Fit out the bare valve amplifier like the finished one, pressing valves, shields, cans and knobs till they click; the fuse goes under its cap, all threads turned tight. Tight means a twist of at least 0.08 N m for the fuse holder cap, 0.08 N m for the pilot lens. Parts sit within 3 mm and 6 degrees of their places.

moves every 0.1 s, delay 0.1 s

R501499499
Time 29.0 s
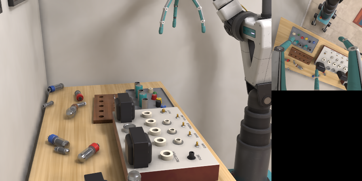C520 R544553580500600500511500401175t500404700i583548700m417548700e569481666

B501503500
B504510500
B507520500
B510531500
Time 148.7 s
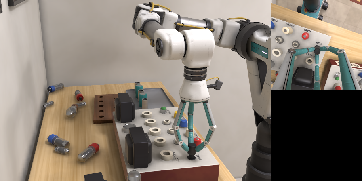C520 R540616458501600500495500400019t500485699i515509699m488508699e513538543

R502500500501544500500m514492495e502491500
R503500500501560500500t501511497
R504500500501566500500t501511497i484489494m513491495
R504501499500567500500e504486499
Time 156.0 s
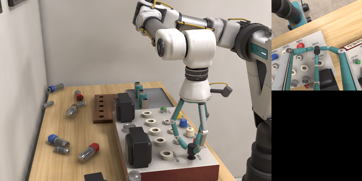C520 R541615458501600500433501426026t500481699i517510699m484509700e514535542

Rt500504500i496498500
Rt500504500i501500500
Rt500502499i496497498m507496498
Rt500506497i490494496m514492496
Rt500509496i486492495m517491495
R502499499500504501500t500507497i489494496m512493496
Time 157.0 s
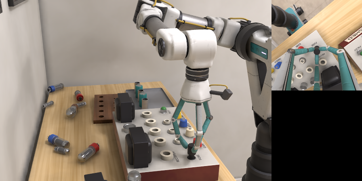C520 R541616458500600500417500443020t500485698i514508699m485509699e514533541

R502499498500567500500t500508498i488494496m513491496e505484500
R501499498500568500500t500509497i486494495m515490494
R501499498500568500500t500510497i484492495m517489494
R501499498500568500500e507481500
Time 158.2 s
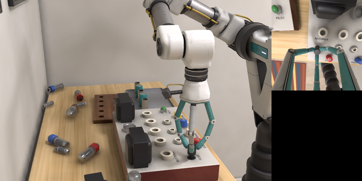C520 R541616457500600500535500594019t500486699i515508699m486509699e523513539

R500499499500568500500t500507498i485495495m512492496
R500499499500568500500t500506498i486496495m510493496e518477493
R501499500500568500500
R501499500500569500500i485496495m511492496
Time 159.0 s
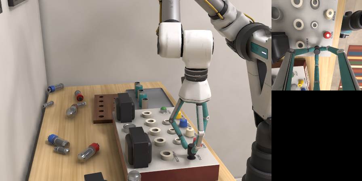C520 R541616458500600500591500458020t500485699i515508699m486508699e536497534

R501499499500546500500m511493496
R501499499t500509497i484496495m513492495e502499499
Rt500510496i483495494m515491494e498502500
Rt500511496i482495493
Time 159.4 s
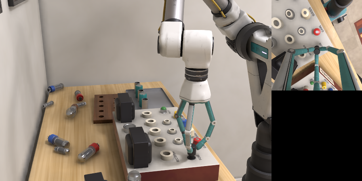C520 R541616458500600500560500420019t500485699i514508699m485508699e542492532

Ri482495494m516491494
Rt500510497
Rt500505498i491497497m508496497
Rt500500499i501500500m501500500
Rt500499500m499500500
Rt500499500i501501500m499501500
Rt500499500i501502500m498501500
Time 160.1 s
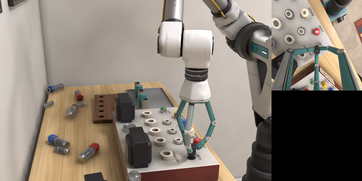C520 R541616458500600500559500420022t500483698i516508699m485508700e541493532

Rt500498500i502502500m498501500
Rt500493500i505503500m494504500
Rt500493501i505503500
hold
hold
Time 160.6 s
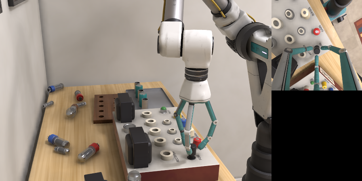C520 R541616458500600500560500420037t500475699i521512699m478512700e541493532

R501500499500487500500
R501500499500464500500
R501499499500443500500
R500499499500432501500
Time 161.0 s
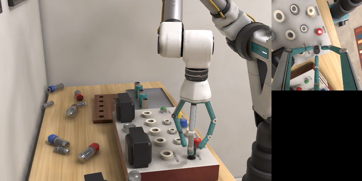C520 R541616458500600500577500437038t500475699i522513699m478513700e539494533

R500499499500429501500
R501499498500428501500
R501500498501427500500
R501500499500427500500
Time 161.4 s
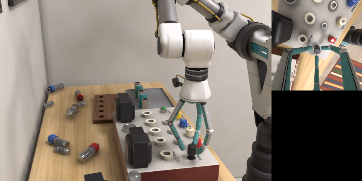C520 R541616457500600499599500517038t500475699i522513699m478513700e530503537

R501499499500427500500e482526507
R502499499500427501500
R502499499500427501500
R502499498500427500500
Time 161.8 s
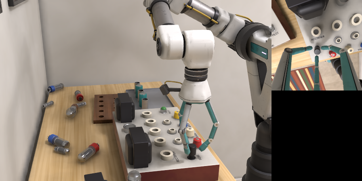C520 R541616457500600500550500587038t500475699i522513699m478513700e523512539

R502499499500428500500e487524504
R502500499500428500500
R503500500500427500500
R502500500500427500500
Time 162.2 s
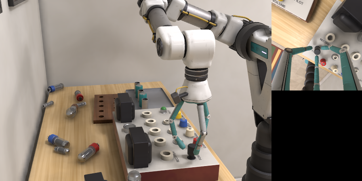C520 R541616457501600500466501594038t500475699i522513699m478513700e519521541

R501500500500427500500e492520502
R501499500500427500500
R502499500500427501500
R502499500500427500500
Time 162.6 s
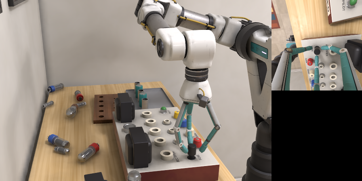C520 R541616457501600500406501534038t500475699i522513699m478513700e516528541

R501499500500427500500e495516501
R501499500500427500500
R501499500500440500500
R501500500500463500500
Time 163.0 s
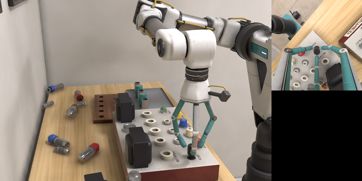C520 R541616458500600500414500450038t500475699i522513699m478513700e514534542

hold
hold
hold
hold
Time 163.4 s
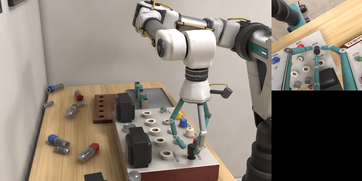C520 R541616458500600500427500432038t500475699i522513699m478513700e513536542

Rt500503500i498499500m503498500
Rt500505500i496498500m505497500
Rt500505500
Rt500505500i496498500m505497500
Rt500505500i496498500m505497500
Rt500505500i496497500m505497500
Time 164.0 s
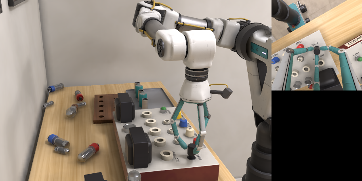C520 R541616458500600500427500432027t500481699i518511699m483510700e513536542

Rt500505500i496497500m501500499
Rt500501500i500499500m502499499
Rt500505498i494497498m509495497
Rt500509496i489494495m514492495
R501499499500504500500i489494496
R502499498500523500500
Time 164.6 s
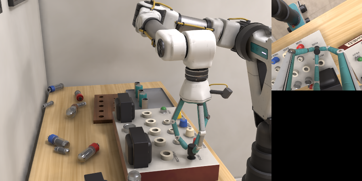C520 R541616458500600500427500432020t500485699i515509699m485509700e513536542

R502499498500544500500t500507498e503490499
R502499498500560500500i489496497
R502499498500566500500
R502499498500568500500
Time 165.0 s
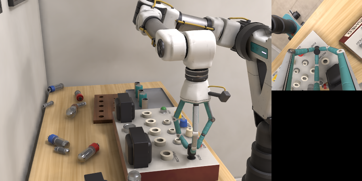C520 R541616458500600500405500468019t500485699i514508699m485509699e514533542

R501499498500568500500t500509497i487494495m515491495
R501499498500568500500t500510497i485493495m516490494
R501499498500568500500t500511497i484492494m517489494e507481499
R501499498500568500500t500509497i486493495m516490494
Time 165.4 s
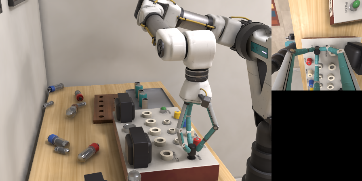C520 R541616457500600500412501547019t500486699i514509699m485509699e516529541

R501499498500568500500t500510497i484492494m517489494
R500499499500568500500t500506498i489495496m512492496e509480498
R500499499500568500500t500507498i487494495m514491495
R501499499500568500500t500508497i485493494m515490494
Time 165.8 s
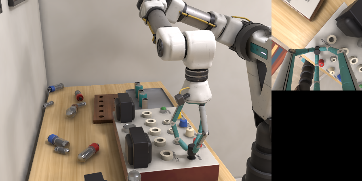C520 R541616457500600500474500596019t500486699i514509699m486509700e519521541

R501499499500568500500t500506498i488495496m512492496
R501499499500568500500e512478498
R501499499500568500500t500508498i486495495m513491495
R501499499500568500500t500507498m512492496
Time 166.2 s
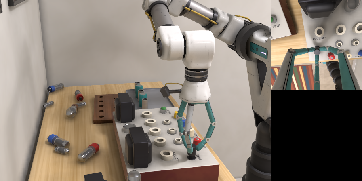C520 R541616457500600500552500585019t500486699i515508699m486509700e522514539

R501499499500568500500t500509497i484495495m513491495
R501499499500568500500t500510496i483494494m515490494e518476493
R501499499500568500500i482494494
R501499500500568500500t500511497
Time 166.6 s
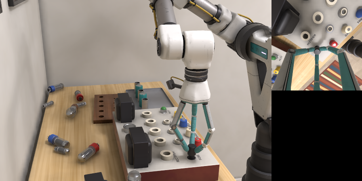C520 R540616458500600500598500520019t500486699i515508699m486508699e528506537

R502499500500568500500
R502499499500568500500
R502499499500565500500t500510497i484495495m514492495
R501499499500546500500t500511496i483494494m516491494
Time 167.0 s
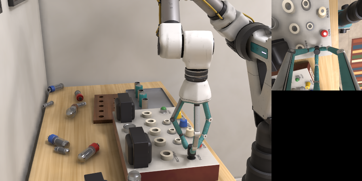C520 R541616458500600500587500451019t500485699i514508699m486508699e536497534

R501499499500524500500
hold
hold
hold
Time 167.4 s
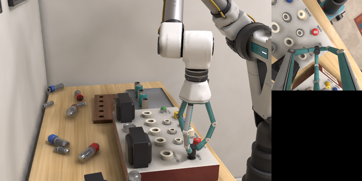C520 R541616458500600500552500415019t500485699i514508699m486507700e541493532

Rt500508498i487496496m513494496
Rt500503499i496499499m504498499
Rt500499500i501500500m499500500
Rt500499500i501501500m499501500
Rt500499500i501501500m499501500
Rt500498500i501502500m498501500
Rt500494500i504503500m495503500
Rt500492500i506504500m494504500
Rt500494500i504502500
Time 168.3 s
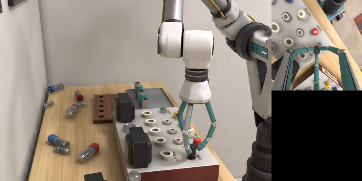C520 R541616458500600500552500415027t500480699i518510699m482510700e541493532

Ri502501500
R501499499500496500500
R501499499500477500500
R501499499500456500500
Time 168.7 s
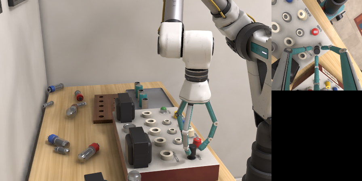C520 R541616458500600500553500415038t500475699i522513699m478513700e540493532

R500500499500440500500
R500499499500434500500e476524510
R501499498500432501500
R501499498500432501500
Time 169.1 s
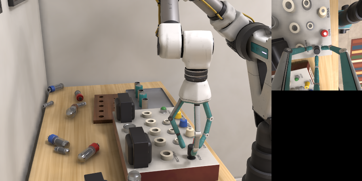C520 R541616458500600500592500462038t500475699i522513699m478513700e533500536

R501499498500432501500
R501499498500432500500
R501499499500432500500
R502500499500432500500e485523505
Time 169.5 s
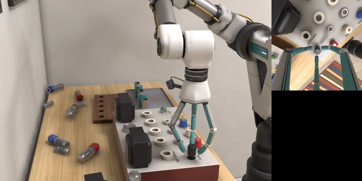C520 R540616457500600499591500541038t500475699i522513699m478513700e526508538

R502500499500432500500
R502499498500432501500
R502499499500432500500
R502499499500432500500
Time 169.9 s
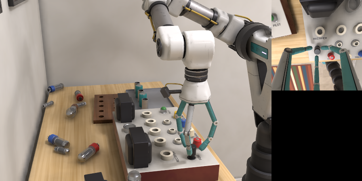C520 R541616457500600500532500595038t500475699i522513699m478513700e521516540

R502500499500432500500e490522502
R502500499500432501500
R502499500500432501500
R502499500500432500500
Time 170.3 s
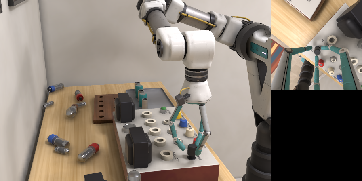C520 R541616457500600500453500588038t500475699i522513699m478513700e517524541

R502499500500432500500e494516502
R501499500500432500500
R502499500500431500500
R501499500500431500500
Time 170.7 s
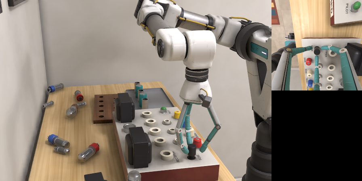C520 R541616457500600500403500526038t500475699i522513699m478513700e515530541

R501500500500432500500
R500500500500436500500e497513499
R501500500500455500500
R501499499500476501500
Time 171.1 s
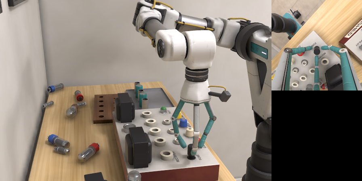C520 R541616458501600500415501447038t500475699i522513699m478513700e513535542

hold
hold
hold
Rt500502500i498499500m504498499
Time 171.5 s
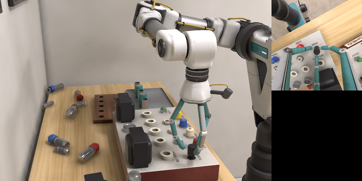C520 R541616458500600500428500431038t500475699i522513699m478513700e513536542

Rt500504500i496497500m505497499
Rt500504500m505497500
Rt500504500i496498500m504498500
Rt500504500i496498500m504498500
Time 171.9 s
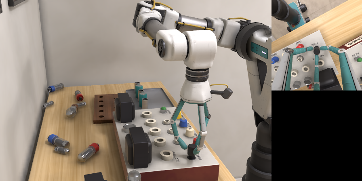C520 R541616458500600500428500431030t500478699i518510699m482510699e513536542

Rt500504500i496498500m504498500
Rt500504500i496498500m501500500
Rt500504500i499500500m500501500
Rt500499500m502499499
Rt500506498i491494496m511493496
Rt500512496i482489493m519489493
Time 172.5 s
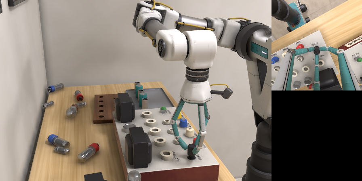C520 R541616458500600500428500431020t500484699i514508699m485508699e513536542

Rt500515495i480488492m521488492
R502499499500504500500i480490492
R502499499500523500500t500514495
R502499499500544500500t500514495i479490492m521488492
R502499498500559500500m521488491
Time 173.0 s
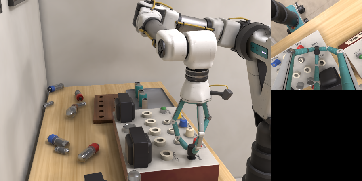C520 R541616458500600500418500442019t500485698i514507699m485508699e514535542

R501499498500566500500t500514495i478489491m522487491e504486499
R501499498500568500500
R501499498500568500500t500515495i477489491m524487490
R501499498500568500500
